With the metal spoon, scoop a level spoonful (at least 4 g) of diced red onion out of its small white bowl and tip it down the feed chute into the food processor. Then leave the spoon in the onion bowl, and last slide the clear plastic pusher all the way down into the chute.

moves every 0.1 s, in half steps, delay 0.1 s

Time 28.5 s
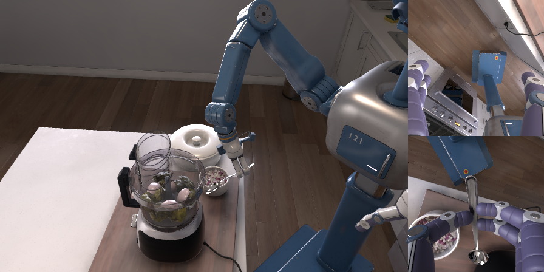C540 R531702443533593486522478405003t500488630i512508630m488508631e545595510 L584629327500600500435500576126t500575645i512426647m488426647e650576383

R506490506507532482500
R504490507507532482500
R504490507507534482500
R504490507507534482500
R504490507507532482500
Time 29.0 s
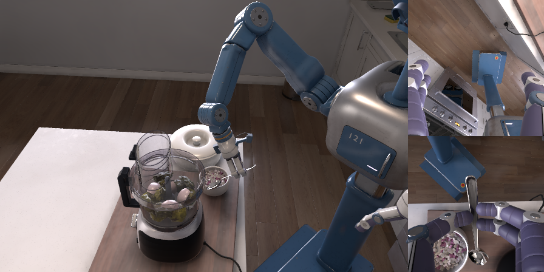C540 R531700442544588481491483402003t500488630i512508630m488507631e543598512 L584629326500600500435500576126t500575645i512426647m488426647e650576383

R506490509507532482500
R506492511509532483500
R507492513509534483500
R507492513509532483500
R507492513509532483500t500504497m500498498
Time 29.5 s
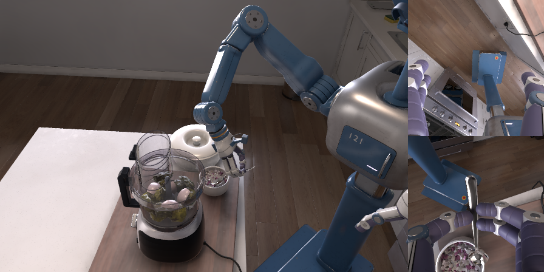C540 R532698441551581472458494409003t500488630i512508630m488507631e541604518 L584629326500600500435500576126t500575645i512426647m488426647e650576383

R507494516510528485500
R507494516509524486500
R507494516506518489500
R507496516504510493500
R507496516
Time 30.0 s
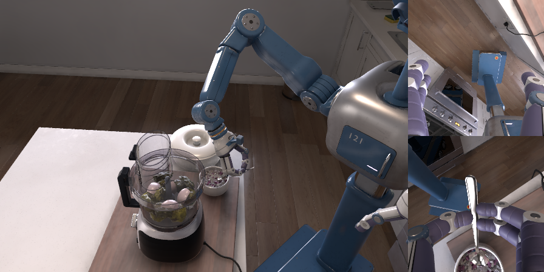C540 R532698441553577466441505419003t500488630i512508630m488508631e540608523 L584629326500600500435500576126t500575645i512426647m488426647e650576383

hold
hold
hold
hold
R508496514
hold
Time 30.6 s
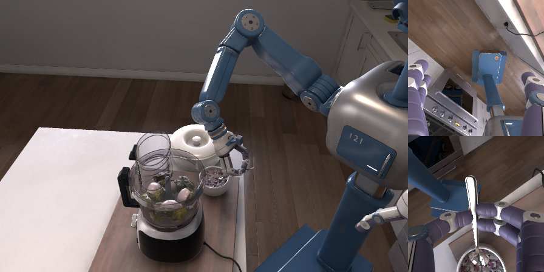C540 R532698441554577466440506420003t500488630i512508630m488508631e540608523 L584629327500600500435500576126t500575645i512426647m488426647e650576383

hold
hold
R504512518500502497500
R500528520499502496500
R498534521
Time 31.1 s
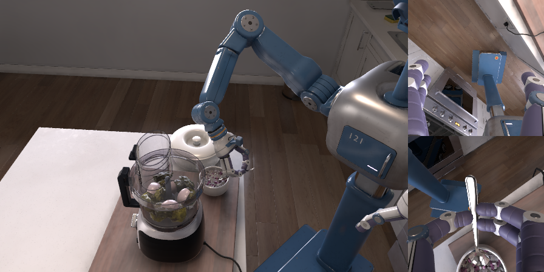C540 R532700441554576465440507420003t500488630i512508630m488508630e540609523 L584629326500600500435500576126t500575645i512426647m488426647e650576383

R497534520
R500532520503500503500
R500532520506500506500
R500532520508502511500
R498532521513502516500
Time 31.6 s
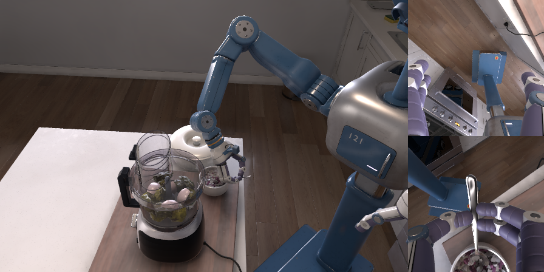C540 R530709442553578466440507420003t500488630i512508630m488508630e536612520 L584629326500600500435500576126t500575645i512426647m488426647e650576383

R497530523518500519500m500499500
R495530524522500523500
R496530521524500527500
R497528520524500530500
R501522518525500531500
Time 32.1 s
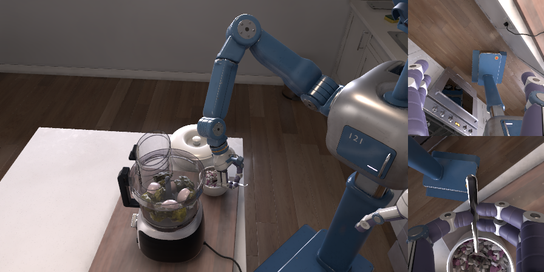C540 R527719444535592481438507422003t500488630i512508630m488508630e536607511 L584629326500600500435500576126t500575645i512426647m488426647e650576383

R505518514525502531500
R508514509527502530500
R511512503527500530500
R516508496524500530500
R520506492524500530500
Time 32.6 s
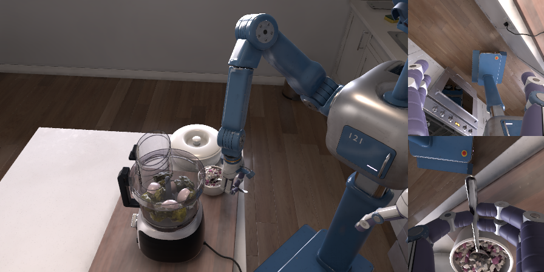C540 R528724444509600503436508423003t500488630i512508630m488508630e542594485 L584629327500600500435500576126t500575645i512426647m488426647e650576383

R521500490524500530500
R520496489522500529500
R511498494518500527500
R504502501517498523500
R501502504510498513500
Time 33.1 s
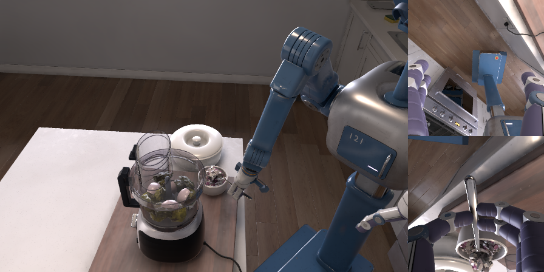C540 R531724441484596521434506425004t500488630i512508630m488508631e568590446 L584629326500600500435500576126t500575645i512426647m488426647e650576383

hold
hold
hold
hold
hold
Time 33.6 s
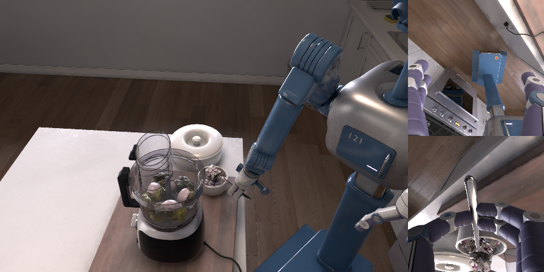C540 R531724442481595524434506425004t500488630i512508630m488508631e573592440 L584629327500600500435500576126t500575645i512426647m488426647e650576383

R501486499
R499474496500502500500
R496460490
R495446486500502500500
R493432479500502500500
